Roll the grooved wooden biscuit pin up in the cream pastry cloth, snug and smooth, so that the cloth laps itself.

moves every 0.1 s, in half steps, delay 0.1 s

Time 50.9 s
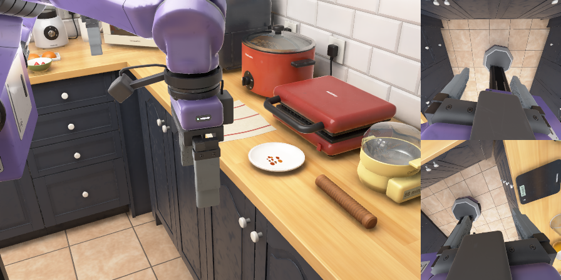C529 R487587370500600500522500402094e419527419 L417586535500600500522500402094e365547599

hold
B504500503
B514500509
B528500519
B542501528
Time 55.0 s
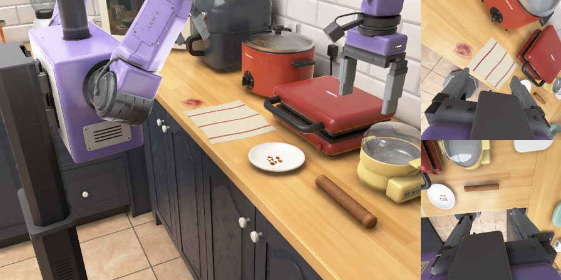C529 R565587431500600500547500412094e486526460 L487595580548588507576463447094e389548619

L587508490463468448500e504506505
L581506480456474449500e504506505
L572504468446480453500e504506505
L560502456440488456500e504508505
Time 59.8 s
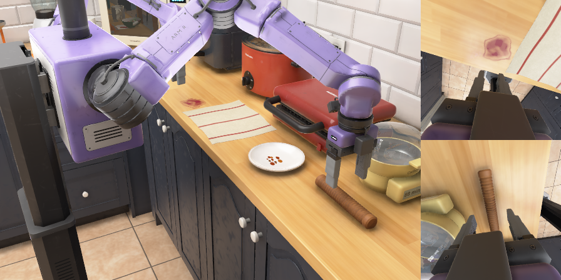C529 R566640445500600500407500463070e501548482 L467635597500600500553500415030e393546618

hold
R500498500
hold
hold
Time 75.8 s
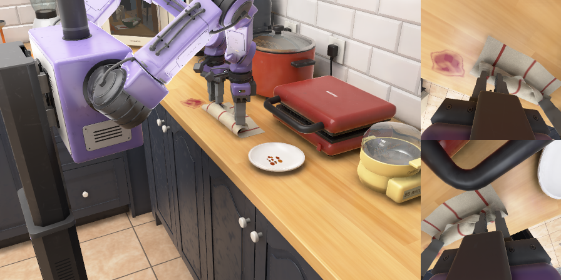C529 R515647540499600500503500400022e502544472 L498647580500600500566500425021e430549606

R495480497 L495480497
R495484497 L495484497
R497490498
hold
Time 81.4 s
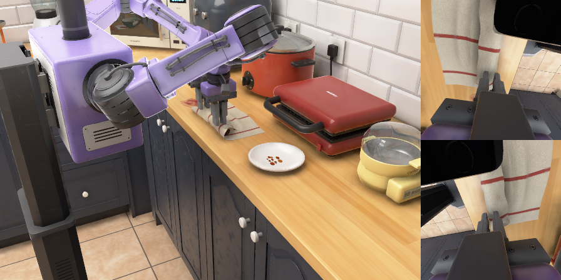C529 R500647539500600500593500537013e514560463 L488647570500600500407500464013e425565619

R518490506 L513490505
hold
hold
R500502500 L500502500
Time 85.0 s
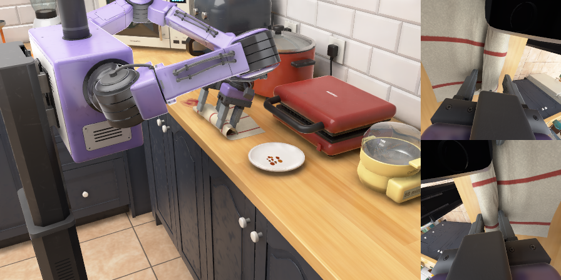C529 R504653541467593487587536535034e517573469 L492652572467593487413464466062e438572612

L517486507505500487500
L519486507510500475500e478488515
L523478509513500466500e467482520
L522472510515500462500e465480521
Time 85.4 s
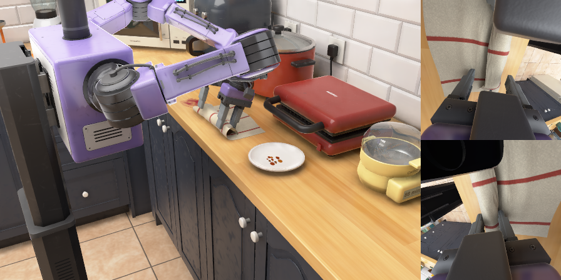C529 R504653541466593487587536535034e517573469 L494650573473596489411471465070e437570612

L521476512516500461500
L516488512516500465500
L508506509510500475500
L503518506505500487500
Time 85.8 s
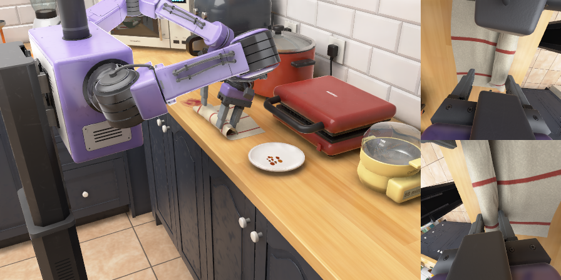C529 R504653541467593487587536535034e517573469 L498646575497600499407497463070e430566616

L501518503
hold
hold
hold
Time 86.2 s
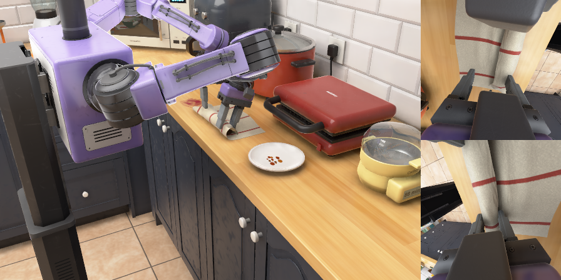C529 R504653541467593487587536535034e517573469 L498648575501600500407501463070e430567617

R500500500500500500510
R500500500500500500505
hold
hold
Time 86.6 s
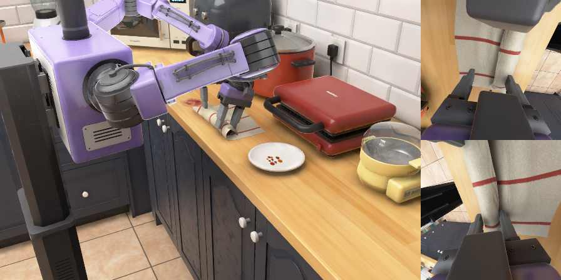C529 R503653541467593487587536535039e517573469 L498648575500600500407500463070e430567617

R502500501500500500505
R503494502
R508490502500500500518
R511486504
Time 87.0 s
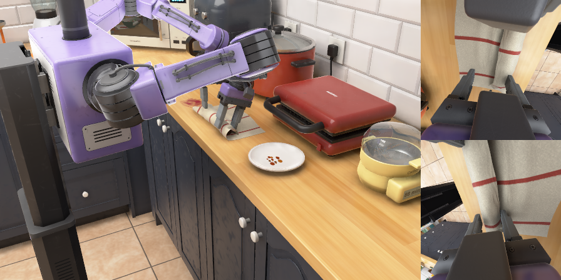C529 R504652541467593487587536535062e517572469 L498648575500600500407500463070e430567617

R515486506501500498508
R517486507504500489500 L505502503
R518486508510500475500 L510502506
R521480508513500466500e496466479 L520502509
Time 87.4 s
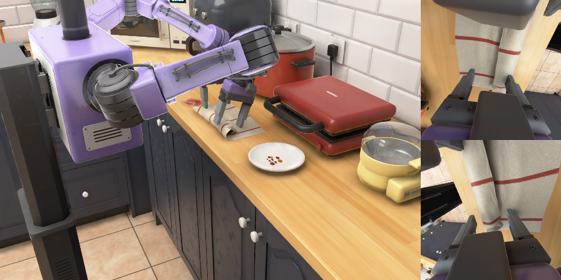C529 R507650542472595489589530535070e517570469 L499648576500600500407500463070e430567616

R522472510515500462480 L526504511
R509470512515500462500 L531504514
R492476514514500464460 L535504516
R473486519511500474464 L533504515
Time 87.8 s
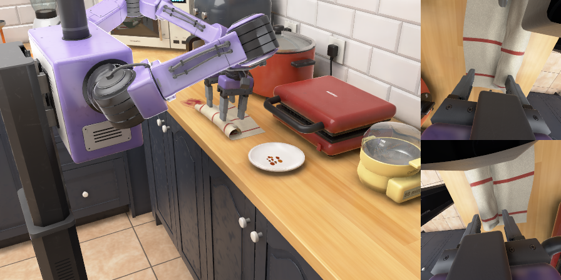C529 R509645544494600497593506537020e515563466 L504648578500600500407500463070e433568615

R461496524 L528504512
R463506527 L517504507
R472514525e496510528
R486520517 L503504502
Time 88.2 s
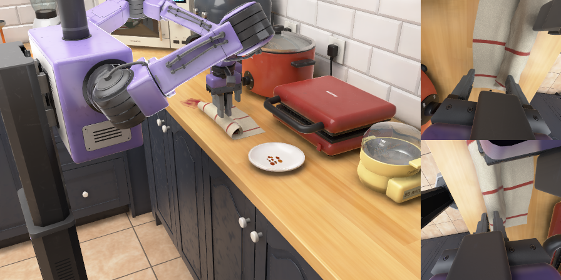C529 R503645547501600500593500537014e513560469 L507648579500600500407500463070e435569614

R496522511 L500502500
R511516509 L497494498
R525508512 L490484497500500500460
R538504515 L475480490500500500460e482490511
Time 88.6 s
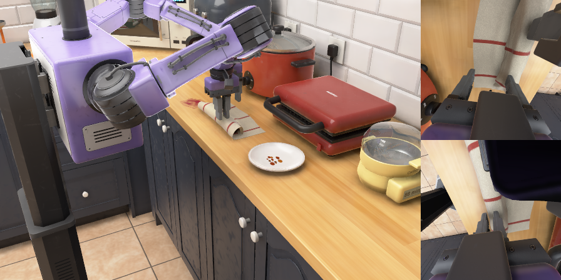C529 R503648550500600500593500537014e513562473 L507647579500600500407500463061e434568614

R547504518 L461482484500500500460e475490515
R553504519 L454494480500500500482
R552502521 L455504481
R539502513 L470516487
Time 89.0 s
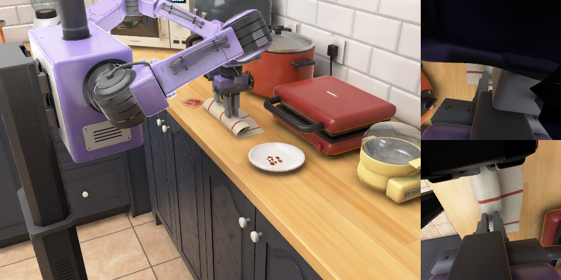C529 R512648553500600500593500537014e513565474 L500645576501600500407501463014e430566616

L487522495
R506496501 L510518503
R500488500 L525510510
R498486499 L539502516
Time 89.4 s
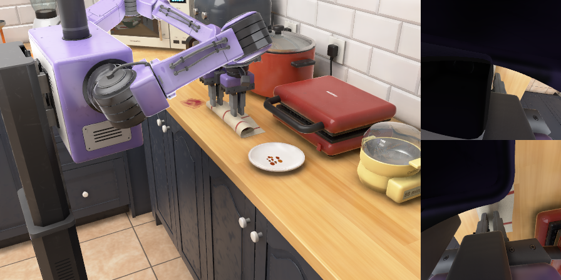C529 R514647554500600500593500537014e513565475 L500648576501600500407501463014e430567616

R497488498 L547502518
R497498498 L554502522
R498506499 L552504521e527520486
R500512500e504512500 L538502515
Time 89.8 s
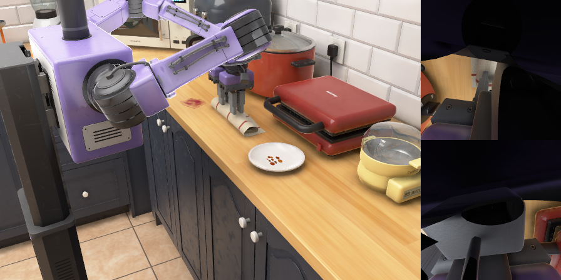C529 R514646554500600500593500537014e513564474 L507648579500600500407500463014e434568614

R502516501 L518502508
R513512505 L505494503
R526506511 L500486500
R538504515 L498484499
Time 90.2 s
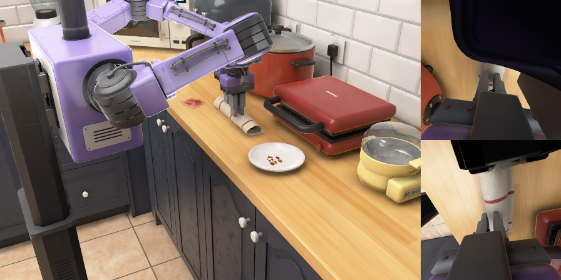C529 R515648555500600500593500537014e514566475 L510647580500600500407500463014e436570613

R547504518 L498488499
R552504521 L498498499
R552502521 L500506500
R538500515 L500512500
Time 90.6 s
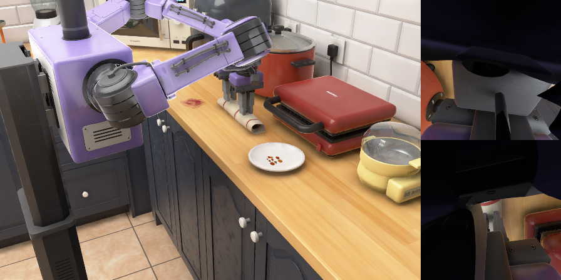C529 R524648558500600500593500537014e513569478 L510646580500600500407500463014e436569613

L502516501
R506494501 L511512504
R500486500e502500497 L525508510
R498482499 L538502515
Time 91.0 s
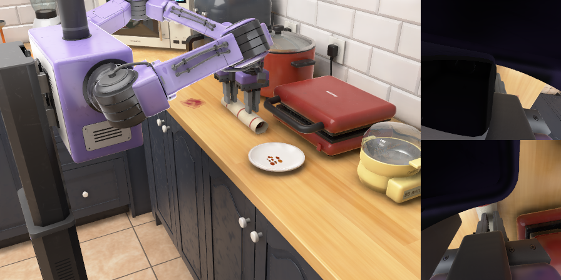C529 R526647559500600500593500537014e513570479 L512648581500600500407500463014e437570612

R494484499 L547502518
R492488498 L552502521
R492490498 L552502521
R495492497 L537500517
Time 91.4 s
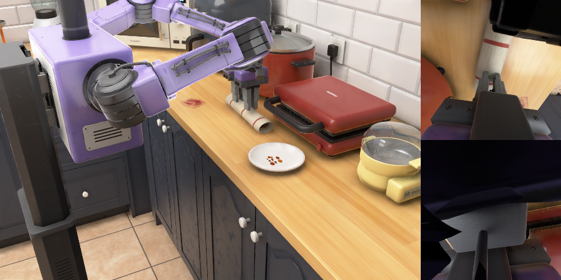C529 R525644559500600500593500537014e513569478 L520648584500600500407500463014e442572608

R495494497 Le511514493
hold
hold
hold
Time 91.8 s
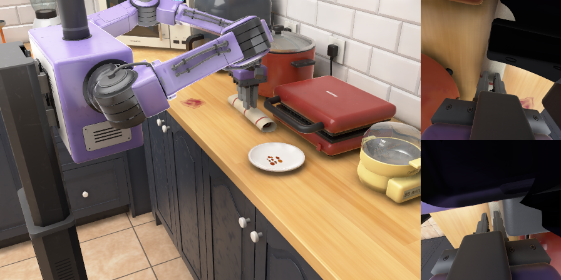C529 R524644558500600500593500537014e513568478 L522648585500600500407500463014e443574607

hold
R500496500 L500498500
R500492500 L500492500
R500486500 L500480500
R498482499 L498466499
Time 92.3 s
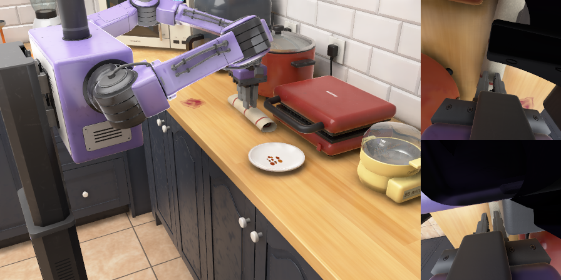C529 R524643558500600500593500537014e513568478 L522647585500600500407500463014e443574607

R483474493 L483454493
R466464483500500500512 L464446486500500500510
R449458464 L437442482
R441454443500500500519 L415444483500500500519e435456541
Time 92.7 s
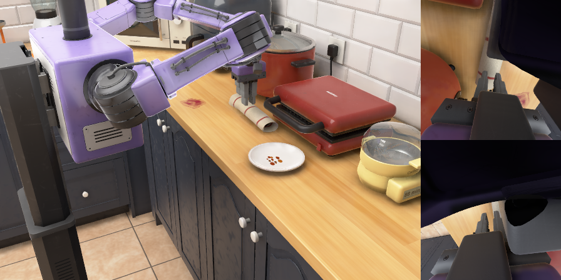C529 R521638557500600500593500537026e512563474 L519639584501600500407501463024e439567609

R442458420e504456421 L393452484e419462548
R446464406499500502517e505462408 L382462487499500502519e411468550
R449470401e502468404 L379468490e404472546
R452472403499500502509e498470408 L382472492499500502508e407478541
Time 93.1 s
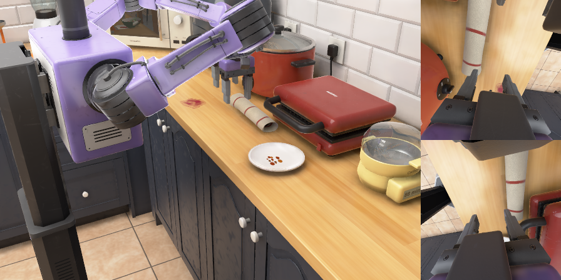C529 R511631544500600501593499537061e513555460 L502631582501600500407501463062e424561618

R459478419e493478424 L399478495e420486530
R471484439 L421482496e441490519
R483492465 L454490496501500503500e466496510
Le486498504
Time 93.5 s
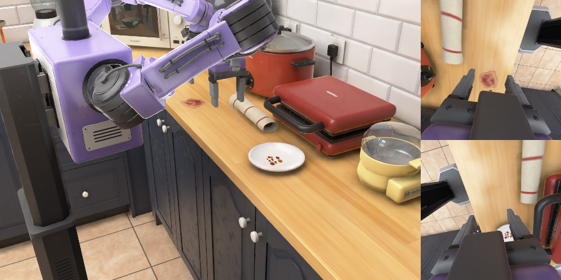C529 R505628531500600501593499537070e512552450 L486628581502600500407502463070e414559622

R500500496
hold
hold
hold
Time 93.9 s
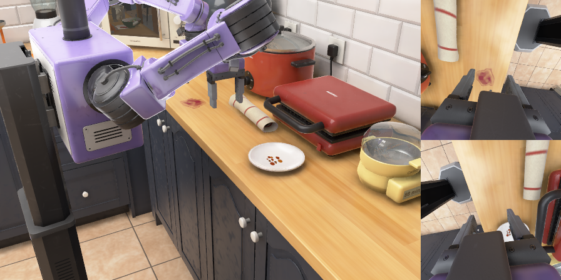C529 R505627529500600500593500537070e512552448 L484627580500600500407500463070e412559622

hold
hold
hold
hold
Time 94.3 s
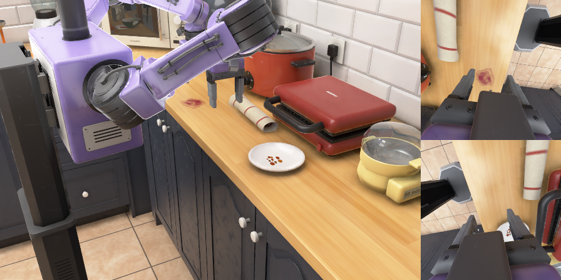C529 R504627529500600500593500537070e512552448 L484627580500600500407500463070e412559622

hold
hold
hold
hold
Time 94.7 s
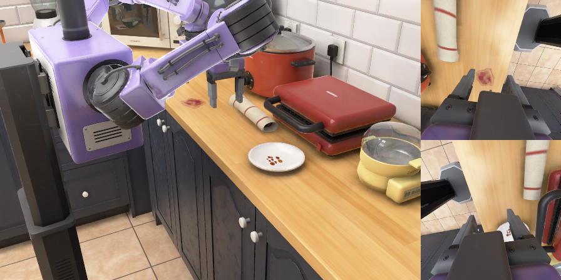C529 R504627529500600500593500537070e512552448 L484627580500600500407500463070e412559622

hold
hold
hold
hold
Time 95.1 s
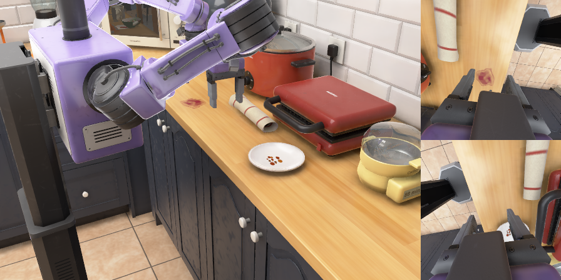C529 R504627529500600500593500537070e512552448 L484627580500600500407500463070e412559622

done
